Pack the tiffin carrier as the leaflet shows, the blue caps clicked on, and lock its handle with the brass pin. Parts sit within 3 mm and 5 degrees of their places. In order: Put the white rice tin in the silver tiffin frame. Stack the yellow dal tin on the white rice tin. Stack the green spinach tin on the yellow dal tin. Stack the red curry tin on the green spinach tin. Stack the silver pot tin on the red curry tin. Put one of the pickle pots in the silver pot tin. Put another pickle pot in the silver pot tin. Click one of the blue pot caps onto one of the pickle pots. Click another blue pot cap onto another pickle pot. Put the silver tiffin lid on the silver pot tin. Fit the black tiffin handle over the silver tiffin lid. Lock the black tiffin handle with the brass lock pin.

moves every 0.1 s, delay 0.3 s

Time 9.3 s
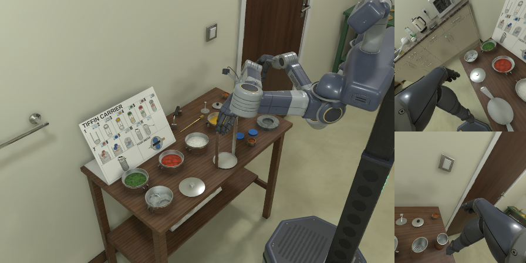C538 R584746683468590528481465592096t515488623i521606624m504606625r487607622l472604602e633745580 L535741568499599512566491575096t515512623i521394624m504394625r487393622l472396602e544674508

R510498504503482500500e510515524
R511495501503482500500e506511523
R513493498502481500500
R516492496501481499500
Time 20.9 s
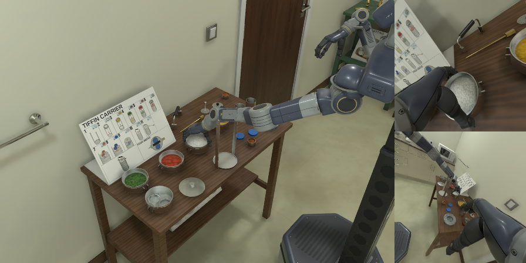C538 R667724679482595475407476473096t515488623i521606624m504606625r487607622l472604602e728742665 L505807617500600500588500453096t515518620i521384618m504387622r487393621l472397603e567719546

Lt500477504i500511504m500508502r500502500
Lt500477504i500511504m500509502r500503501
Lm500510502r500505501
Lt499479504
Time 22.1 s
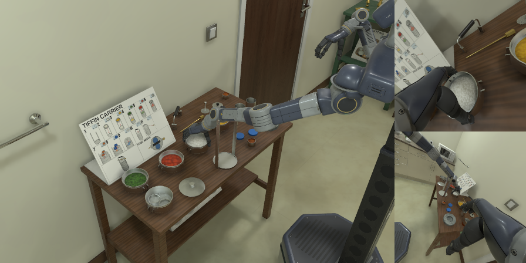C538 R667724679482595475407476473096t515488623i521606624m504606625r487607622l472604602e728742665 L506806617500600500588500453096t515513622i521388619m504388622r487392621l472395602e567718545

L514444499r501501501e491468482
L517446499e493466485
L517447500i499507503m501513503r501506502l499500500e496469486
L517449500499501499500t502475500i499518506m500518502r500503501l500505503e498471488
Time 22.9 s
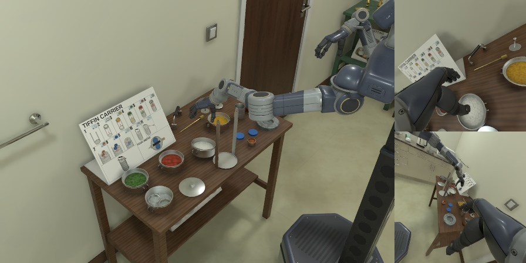C538 R667724679482595475407476473096t515488623i521606624m504606625r487607622l472604602e728742665 L515765617499600500588500453059t515482625i520407627m504407625r488396622l472399604e561692530

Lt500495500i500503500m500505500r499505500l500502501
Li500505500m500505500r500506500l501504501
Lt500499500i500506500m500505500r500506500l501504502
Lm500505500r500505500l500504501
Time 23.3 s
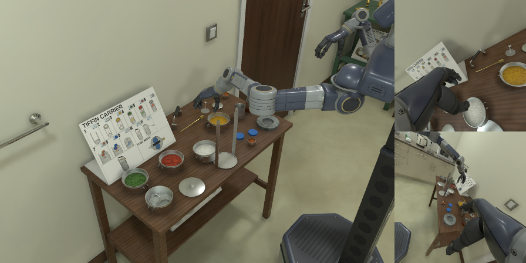C538 R667724678482595475407476473096t515488623i521606624m504606625r487607622l472604602e728742665 L518757617500600500588500452052t515479625i521410625m504415625r487400621l472405607e562689529

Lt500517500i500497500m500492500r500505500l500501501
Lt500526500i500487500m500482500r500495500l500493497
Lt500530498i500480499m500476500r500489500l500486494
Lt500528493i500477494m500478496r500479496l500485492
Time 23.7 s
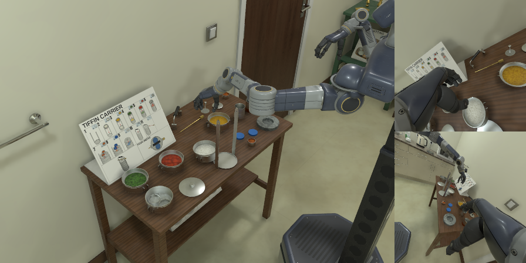C538 R667724679482595475407476473096t515488623i521606624m504606625r487607622l472604602e728742665 L518757617500600500588500452045t515478625i521416625m504420625r487408621l473410609e562689529

Lt500522491i500476488m500475489r500477491l499480486
Lt502518491m500483491
Lt499510494m500490494r500489493
Lt499505497r500495497l499495496
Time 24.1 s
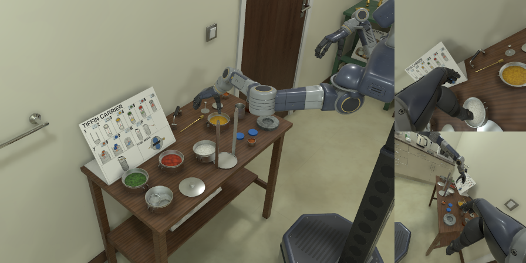C538 R667724679482595475407476473096t515488623i521606624m504606625r487607622l472604602e728742665 L518757617500600500588500452096t515515621i521391622m504392623r487391619l473395602e562689529

hold
Lt500501499l500498498
hold
hold
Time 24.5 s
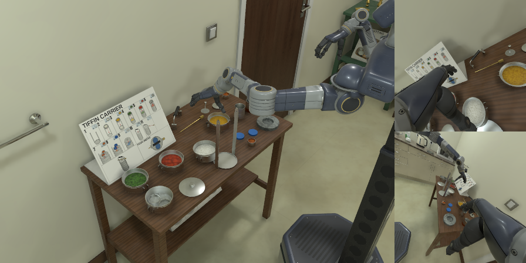C538 R667724679482595475407476473096t515488623i521606624m504606625r487607622l472604602e728742665 L518757617500600500588500452096t515529614i521378614m504378615r487377611l471382592e562689529

L501489498500501501500
L501479496501503501500
L502470487503506503500
L503465477505510504500e508486464
L503471469507513505500e513491454
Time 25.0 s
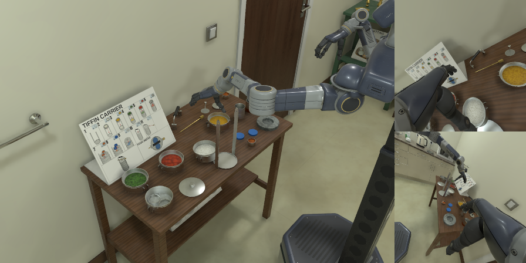C538 R667724679482595475407476473096t515488623i521606624m504606625r487607622l472604602e728742665 L518754617499600500587500451096t515529613i521378614m504378615r487377611l471381590e562687527

L504481464508514505500
L504487462508514505500
L503489462507514505500
L503489462507515505500
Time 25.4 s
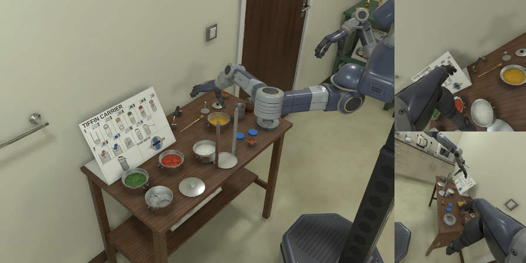C538 R667724678482595475407476473096t515488623i521606624m504606625r487607622l472604602e728742665 L519742607493599509578511438096t515529613i521378613m504378615r487377611l471381590e568684507

L504489462508515505500
L504489462508514505500
L503489462507514505500
L503489462507515505500
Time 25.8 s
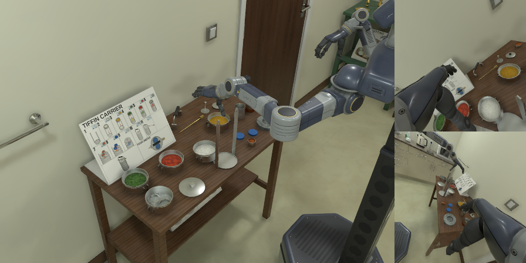C538 R667724678482595475407476473096t515488623i521606624m504606625r487607622l472604602e728742665 L520736590489597522561524424096t515529613i521378613m504378615r487377611l471381590e580693488

L503489462507515505500e521532491
L503489462507515505500e516523495
L503490464507515505500
L503492470506513504500
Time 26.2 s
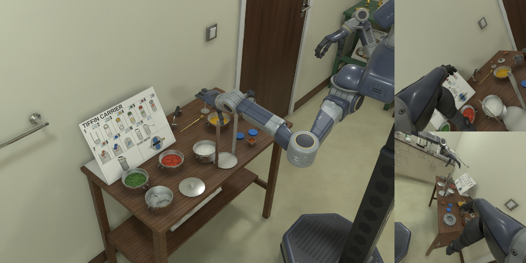C538 R667724678482595475407476473096t515488623i521606624m504606625r487607622l472604602e728742665 L521731574487592536541538417096t515529613i521378613m504378615r487377611l471381590e592709479

L503494478504509503500
L502497489502505501500
L501499497500502500500
hold
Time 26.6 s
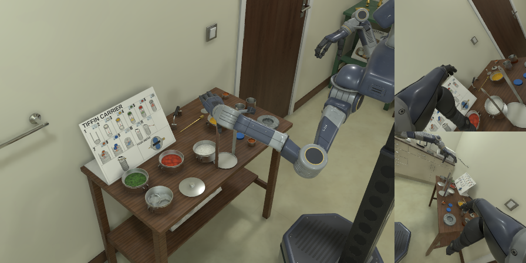C538 R667724678482595475407476473096t515488623i521606624m504606625r487607622l472604602e728742665 L521727560489587548521550416096t515529613i521378613m504378615r487377611l471381590e596716479

hold
hold
B504505500
B510513500
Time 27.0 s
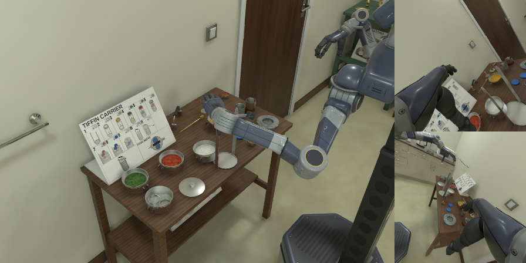C538 R667724678482595475407476473096t515488623i521606624m504606625r487607622l472604602e728742665 L522726558489586549518551416096t515529613i521378613m504378615r487377611l471381590e596716479

B517523500
B523531500
B528538501
B532544501
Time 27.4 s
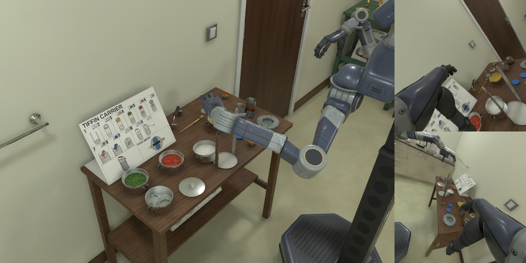C538 R664724678482595475407475473096t515488623i521606624m504606625r487607622l472604602e722742664 L518725558489586549518550415096t515529613i521378613m504378615r487377611l471381590e589716478

B536548500
B538550500
B538551501
B537550501
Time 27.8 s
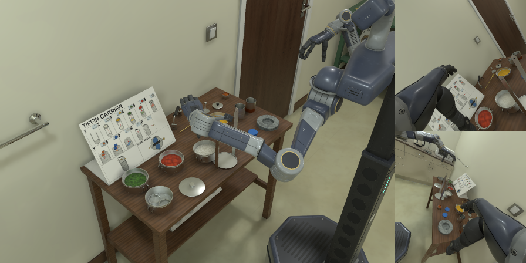C538 R640724674482595475407476473096t515488623i521606624m504606625r487607622l472604602e698742659 L495726553489586549518550415096t515529613i521378613m504378615r487377611l471381590e566716474

L502499498 B535547500
B532542500
B527537500
B522530500
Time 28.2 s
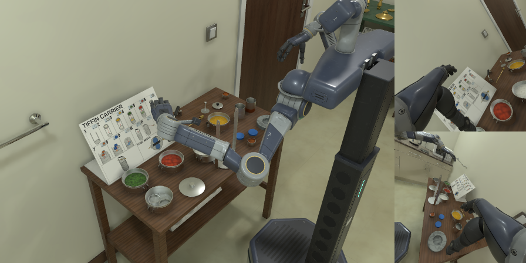C538 R609724668483595475407476473096t515488623i521606624m504606625r487607622l472604602e671742654 L464727547490586549518550415096t515529613i521378613m504378615r487377611l471381590e539716469

B516521500
B509511501
hold
hold
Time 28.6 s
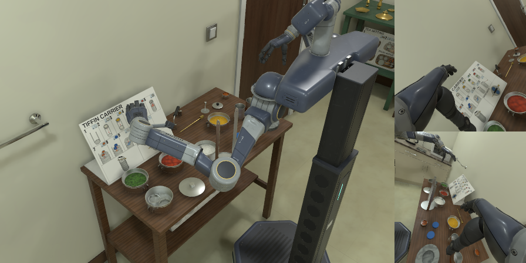C538 R593724665483595475407476473096t515488623i521606624m504606625r487607622l472604602e654742651 L448727544490586549518550416096t515529613i521378613m504378615r487377611l471381590e522716465

hold
hold
hold
hold
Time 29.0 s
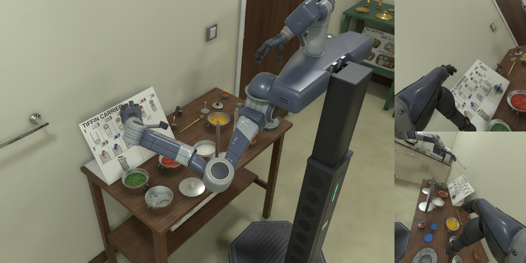C538 R592724665482595475407475473096t515488623i521606624m504606625r487607622l472604602e653742651 L448726544489586549518550416096t515529613i521378613m504378615r487377611l471381590e522716465

hold
hold
hold
hold
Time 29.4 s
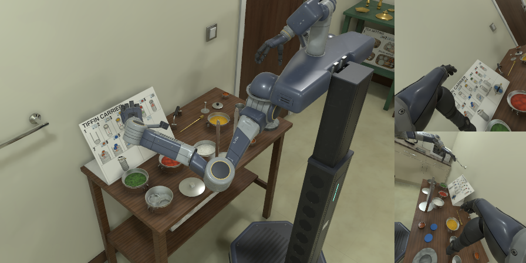C538 R591724665483595475407476473096t515488623i521606624m504606625r487607622l472604602e653742651 L446727544489586549518550416096t515529613i521378613m504378615r487377611l471381590e521716465

L507505505499505500500
L513511511497511500500
L518515515496515501500
L521517517496517501500e490502509
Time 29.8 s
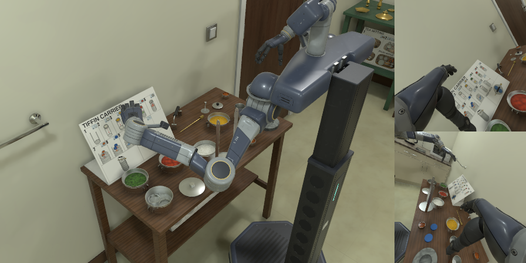C538 R592724665483595475407476473096t515488623i521606624m504606625r487607622l472604602e653742651 L447727544490587549518550415096t515529613i521378613m504378615r487377611l471381590e521716466

L523517518496517501500e489502510
L523517518496518501500e488501511
L523518518496518501500e486500512
L522518518496517500500e486500513
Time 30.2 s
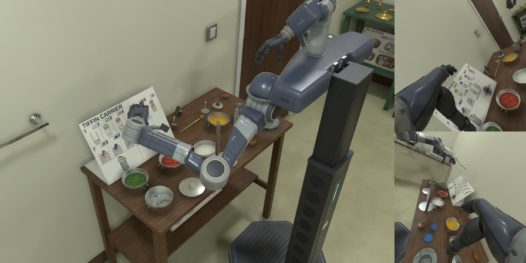C538 R592724665483595475407476473096t515488623i521606624m504606625r487607622l472604602e653742651 L456734551500589545496545411096t515529613i521378613m504378615r487377611l471381590e516717470

L522518518496517500500e485500515
L522517518496518501500e485500516
L523517518496518501500e485501518
L523517518496518501500e486501519
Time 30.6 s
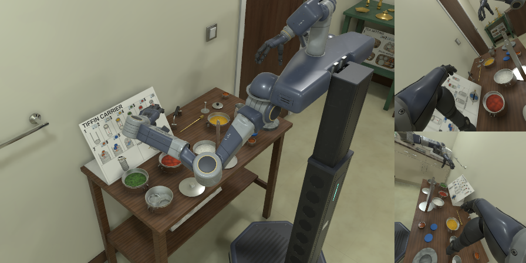C538 R592724665483595475407476473096t515488623i521606624m504606625r487607622l472604602e653742651 L466742559510592538472540413096t515529613i521378613m504378615r487377611l471381590e511717475

L523518518496517502500e486500519
L522518518497517502500e486501520
L523518519497518502500e487502522
L523518519497518503500e487501524
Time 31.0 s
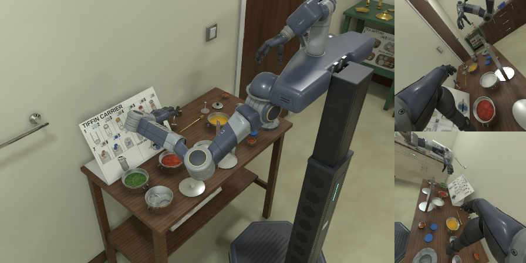C538 R592724665483595475407476473096t515488623i521606624m504606625r487607622l472604602e653742651 L476750567518594528448534422096t515529613i521378613m504378615r487377611l471381590e504718483

L523518518497517503500e488501524
L524517518498517503500e489502525
L524518518498518503500e490502526
L523518518498518504500e490501528
